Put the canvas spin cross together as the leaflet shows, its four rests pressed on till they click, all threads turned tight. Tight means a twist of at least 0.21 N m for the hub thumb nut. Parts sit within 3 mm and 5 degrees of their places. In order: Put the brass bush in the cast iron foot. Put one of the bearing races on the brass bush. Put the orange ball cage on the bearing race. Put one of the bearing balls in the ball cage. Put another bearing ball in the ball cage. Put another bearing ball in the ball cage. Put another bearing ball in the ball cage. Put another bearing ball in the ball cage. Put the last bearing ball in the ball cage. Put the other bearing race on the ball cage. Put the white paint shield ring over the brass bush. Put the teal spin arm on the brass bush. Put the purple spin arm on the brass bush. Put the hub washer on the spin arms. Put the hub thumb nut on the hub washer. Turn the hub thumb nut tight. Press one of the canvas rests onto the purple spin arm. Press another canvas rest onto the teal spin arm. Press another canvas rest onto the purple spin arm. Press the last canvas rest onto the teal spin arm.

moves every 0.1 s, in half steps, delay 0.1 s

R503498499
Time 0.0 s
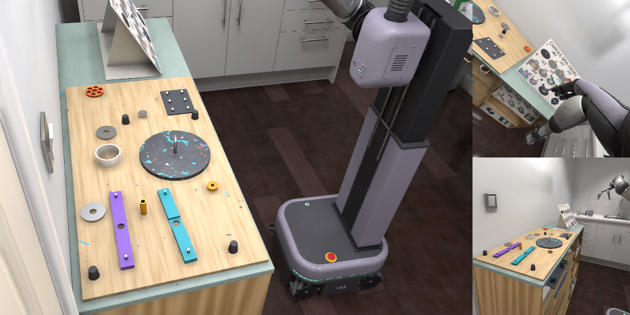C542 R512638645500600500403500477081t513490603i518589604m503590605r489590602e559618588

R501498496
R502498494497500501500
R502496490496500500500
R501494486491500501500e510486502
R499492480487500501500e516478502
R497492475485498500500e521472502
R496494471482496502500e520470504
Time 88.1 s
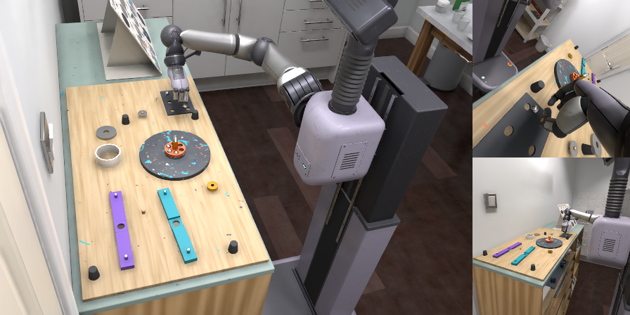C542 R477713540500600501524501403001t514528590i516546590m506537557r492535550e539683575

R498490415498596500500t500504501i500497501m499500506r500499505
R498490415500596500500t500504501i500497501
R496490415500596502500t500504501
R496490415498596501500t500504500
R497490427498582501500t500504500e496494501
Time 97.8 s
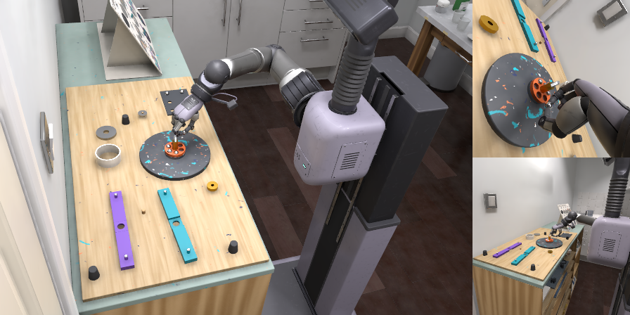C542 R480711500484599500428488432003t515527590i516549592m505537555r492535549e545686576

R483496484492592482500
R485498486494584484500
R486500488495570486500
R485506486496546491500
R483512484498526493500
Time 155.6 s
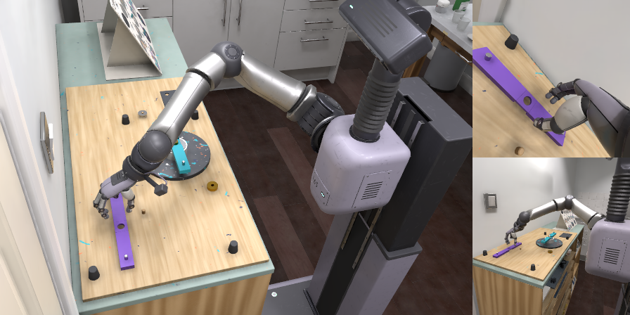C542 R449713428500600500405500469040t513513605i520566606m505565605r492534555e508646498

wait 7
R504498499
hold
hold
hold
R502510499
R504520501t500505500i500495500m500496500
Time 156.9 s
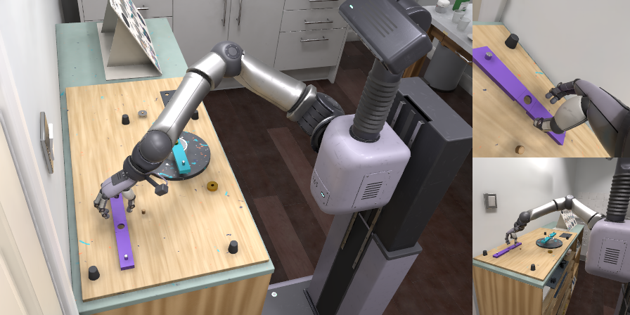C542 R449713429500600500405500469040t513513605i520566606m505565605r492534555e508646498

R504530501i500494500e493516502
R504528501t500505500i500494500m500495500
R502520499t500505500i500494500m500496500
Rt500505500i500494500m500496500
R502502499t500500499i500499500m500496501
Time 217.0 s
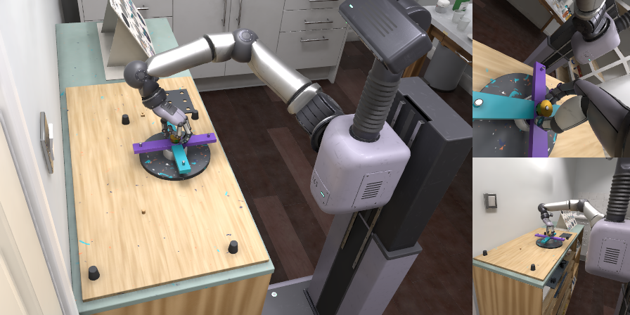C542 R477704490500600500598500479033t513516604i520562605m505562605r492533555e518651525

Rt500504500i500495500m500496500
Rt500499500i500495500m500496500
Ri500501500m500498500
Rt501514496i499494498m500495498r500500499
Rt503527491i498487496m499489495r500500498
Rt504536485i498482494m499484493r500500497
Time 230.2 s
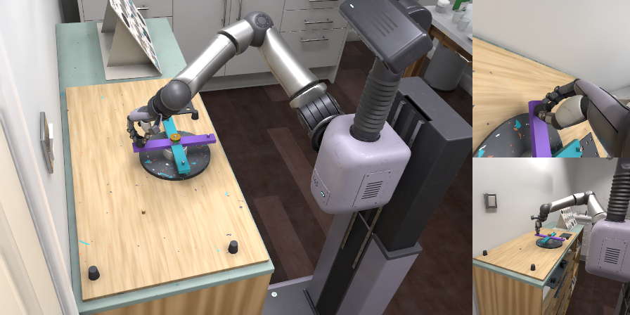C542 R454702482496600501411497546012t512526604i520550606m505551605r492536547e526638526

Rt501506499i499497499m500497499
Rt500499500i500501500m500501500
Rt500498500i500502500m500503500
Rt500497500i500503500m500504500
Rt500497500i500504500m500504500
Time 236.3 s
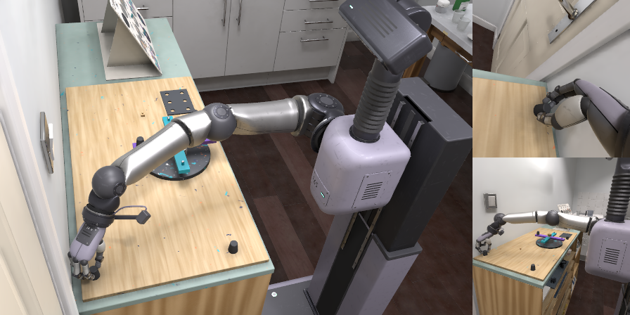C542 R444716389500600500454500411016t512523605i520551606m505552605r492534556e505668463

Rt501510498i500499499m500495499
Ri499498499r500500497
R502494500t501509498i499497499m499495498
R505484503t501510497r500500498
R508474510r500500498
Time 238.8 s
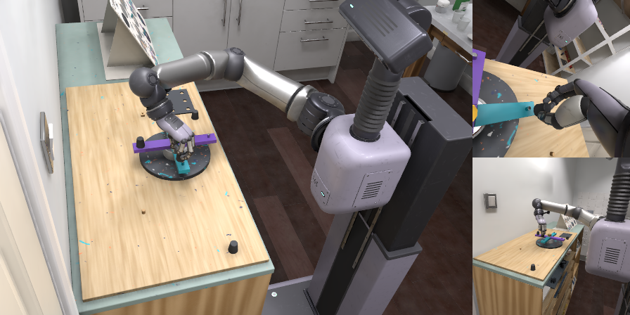C542 R483696465499600499589500453013t512525604i519552605m505550605r492536546e512664523

R508516510
Rm500494498r500500501
R502504499i500497500
hold
hold
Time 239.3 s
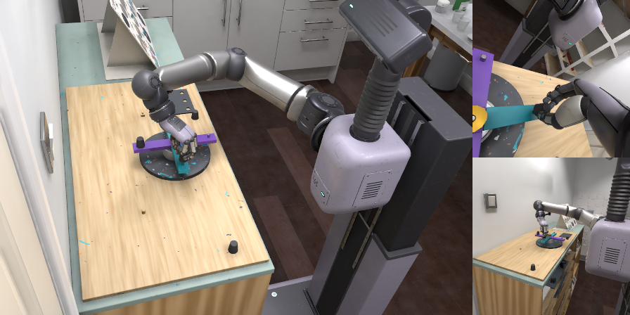C542 R484698467500600500589500455013t512525604i520552605m505550606r492536547e514666526

hold
Rt500509498i499497499m500493497
Rr500500499
Rt500510498
hold
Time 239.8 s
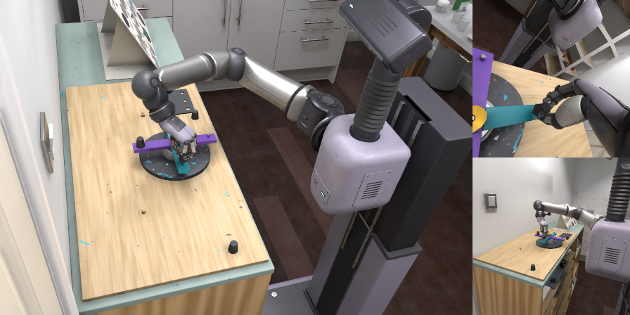C542 R484698467500600500589500455013t512525605i520552605m506550606r492536547e514666525

Rt501511497
hold
hold
R500500498496500499500t501516495i499494498m499490495r500500501
R500502498492500498500t502521492i499491497m499487493
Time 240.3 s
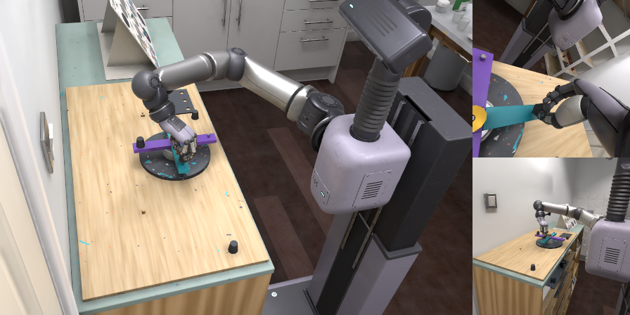C542 R484698467500600500589500455013t513525605i520552605m506550606r492536546e514666525

R500504500490500500500t502522492
R502506500490500500500t502523492i498490497m498486493
R502510500
R502512499t502523491r500500499
R502516499t501519493i499491497m500487493
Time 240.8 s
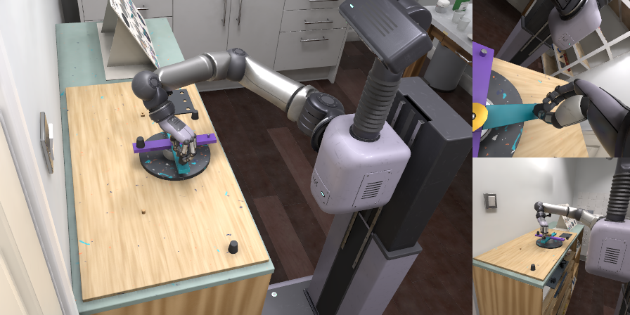C542 R484700467501600494589497455011t513527605i520552605m504550605r492536547e514667527

R502520499t501515495i499493498m501489495
R502524499
R502524499
R502522499i499492497
R500524500t500517494m500489494
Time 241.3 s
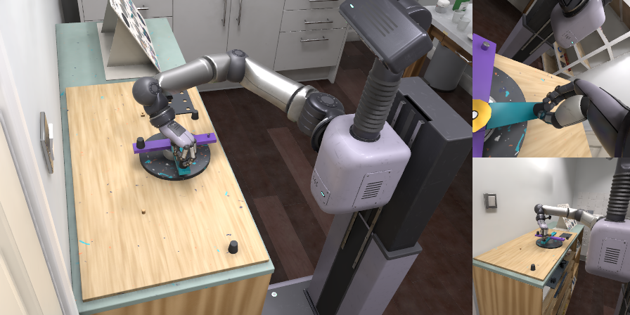C542 R484704467500600493589497455012t513526605i520552606m505550606r492536546e515668527

Rt501520493i499491497m500488494
Rt501522492m499488494
R498510501t502524491i498490497m499488495
R498500501e500506500
R498492500i498490496e500506500
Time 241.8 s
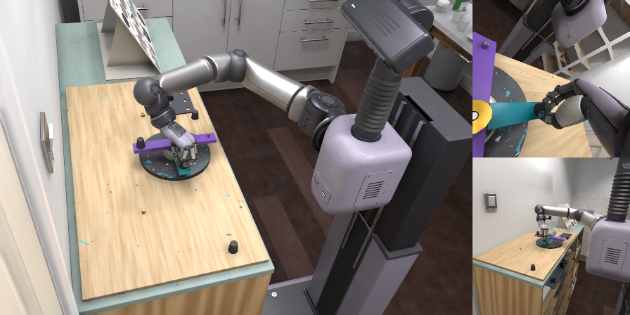C542 R485704467500600493589497455011t512526604i520551605m505550605r492536546e515668527

R500486500
R500484498
R502486499t502519493i498491497m499488494
Rt501516495i498493498m499490495
hold
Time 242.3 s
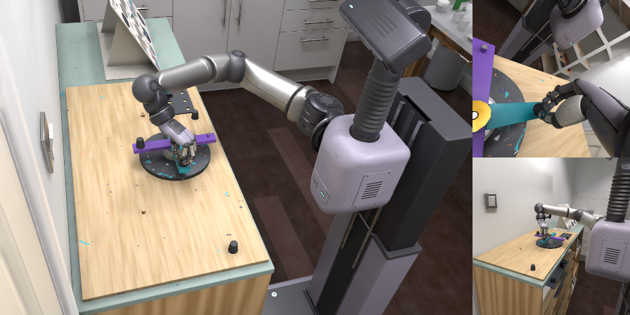C542 R484702467501600493589496455012t513526604i520551605m505550606r492536546e514668527

Rt501519493i498491497m500490495
Rt501517495i499493498m500491496
Rt501517494
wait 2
R502502499
Rt500509498i499496499m500495498
R502502499500502500500t500499500i500499500m500499500
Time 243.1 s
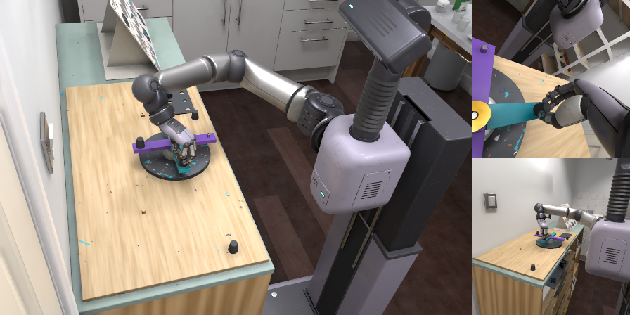C542 R484702467501600493589496455012t513526605i520552605m504550606r492536546e514668527

Rt500498500i500501500m500501500
R500500498t500498500i500503500m500503500
Rt500497500i500504500m500504500
Rt500494500i500508500m500510500r500499502
Rr500498505
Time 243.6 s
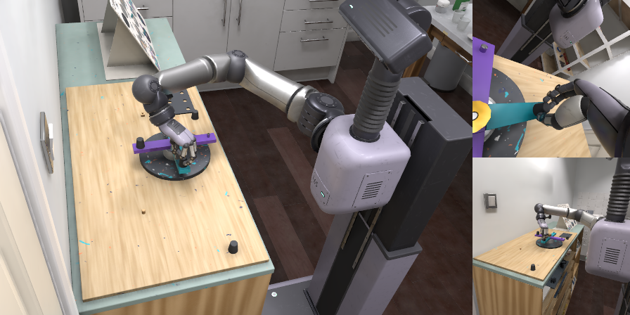C542 R484702467501600493589496454019t513522605i521555606m504553606r492536546e515668527

Rr500498507
Rt500499500
R502496499i499501500m501501500r500500504
R503484497
R506472493
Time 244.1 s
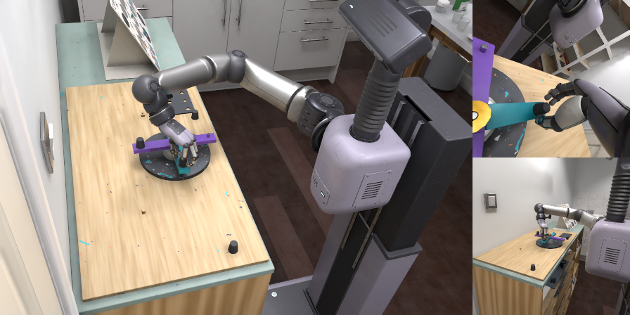C542 R484702467501600493589496454031t512518605i520561606m505561606r492534554e514668527

R516466477r500500501
R529468458
R544482431502506500500
R558498409504514499500
R568516393504518499500
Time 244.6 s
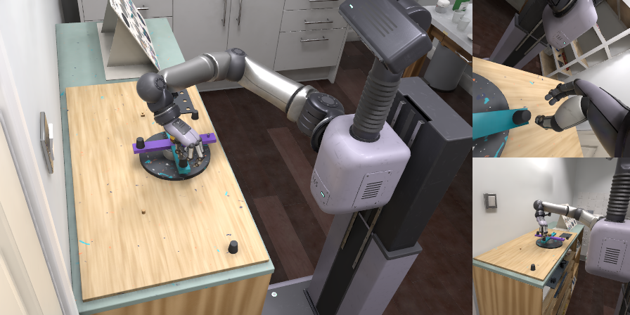C542 R489697459500600494588497452031t512518605i520561606m505561606r492534555e514666526

R574526382504518499500e476504463
R578534377504518501500
R578536375502518500500
R578538375502516500500
R578536377502516499500
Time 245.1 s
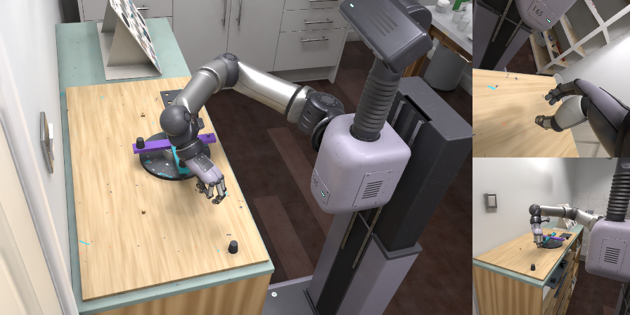C542 R504703434500600498581499441031t512518605i520561606m505561606r492534555e508665517

R572534386502516500500e473496419
R564530400502514500500e478500424
R547522427500510500500
R533514450500506500500
R519508474
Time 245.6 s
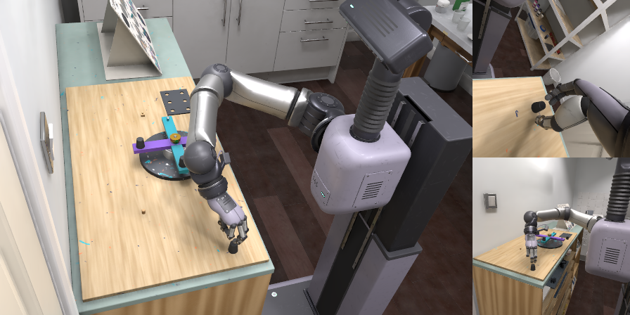C542 R517709414500600500575500434031t512518605i520561606m505561606r492534555e503664501

R510504486
hold
hold
R503500497500502500500
R502498499
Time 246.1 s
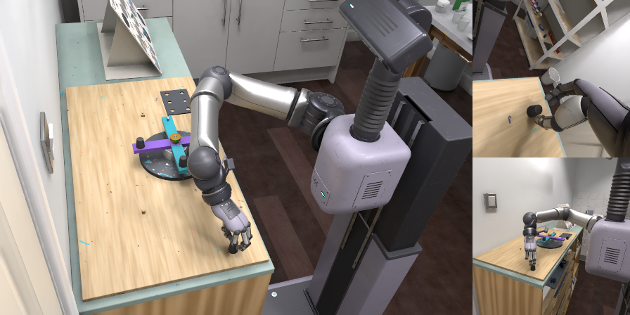C542 R519710411500600500575500433031t512518605i520561606m505561606r492534555e502664498

hold
hold
hold
R502506500
R501512502
R503522503
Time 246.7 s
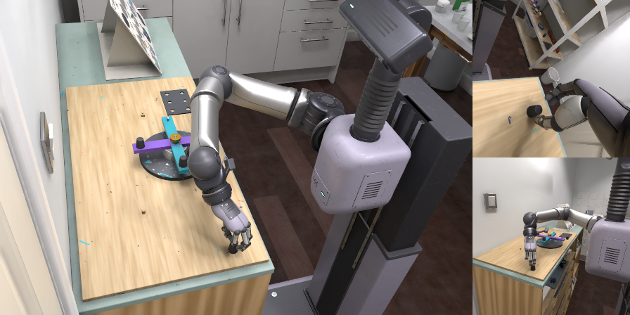C542 R519711411500600500574500433031t512518605i520561606m505561606r492534555e502664498

R503526503t500506500i500495500m500494500
R502526500t500507500i500494500
R502522499i500494499m500493499
R500514498t500506499i500494499m500493499
Rt500506500i500495500m500494500
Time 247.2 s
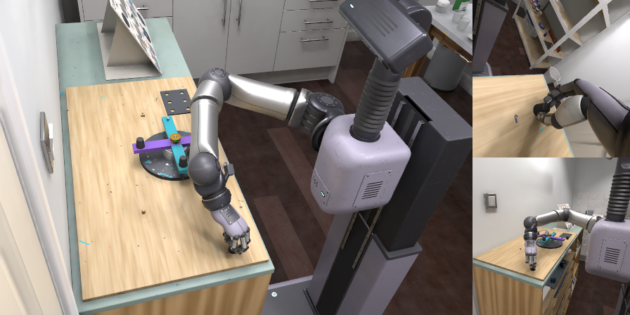C542 R519716412500600500574500433018t513524605i520555605m505555605r492534555e502666499

Rt500503500m500497500
Rt500503499i500501500m500499499
Rt501508497i500499499m500497498r500500499
Rt501512496i499497498m500495497r500500497
Ri499495499
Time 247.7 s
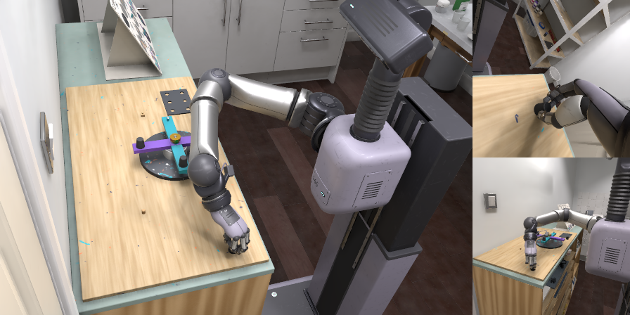C542 R519716412500600500574500433014t513526604i520554605m506553605r492534555e502666499

Ri499495499m499493498
Rr500500498
Rr500500498
R502496500m500494498r500500498
R501486504
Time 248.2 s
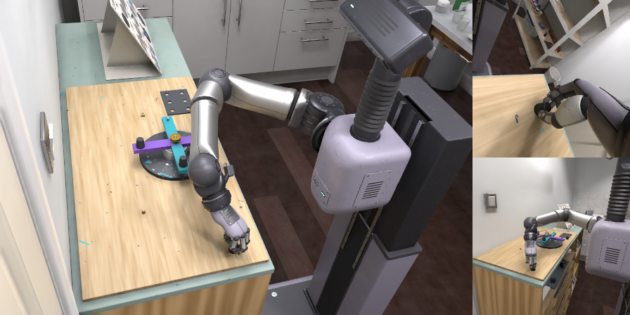C542 R519716412500600500574500433013t513527604i520553605m505552605r492534551e502666499

R499476512r500500498
R497470522
R492470541500502500500
R486470566500506500500i499495498r500501498e521496567
R479468594500510500500e534502597
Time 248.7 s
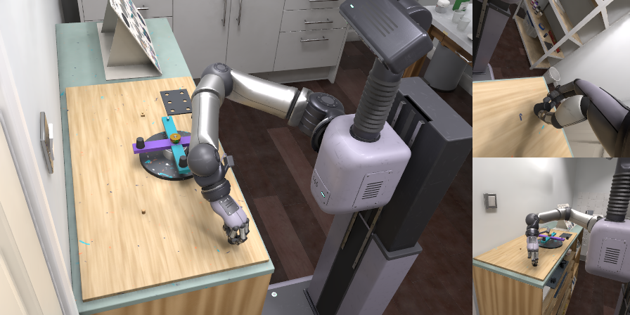C542 R518711417500600500574500432013t513527604i520553605m505552605r492534549e503665502

R473468619500512500500e549506617
R469468634500512500500e563506621
R467468640502512500500r500501499e574510619
R467468640502512500500e582512611
R469470641502512499500e587516600
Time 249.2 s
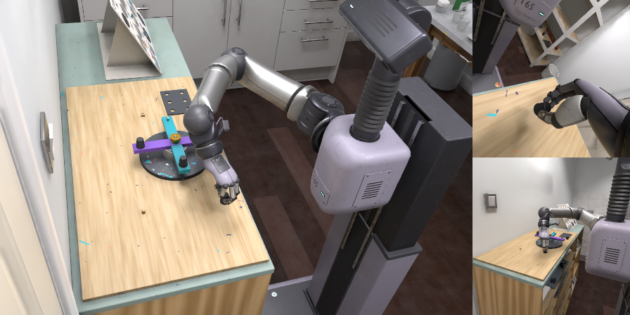C542 R511705443499600499567500426013t513527604i519553605m505552605r492535547e514665526

R469470643502512499500e589516588
R467470642502512499500e587520575
R467468642502512500500
R467468642502512500500
R468474636502512500500
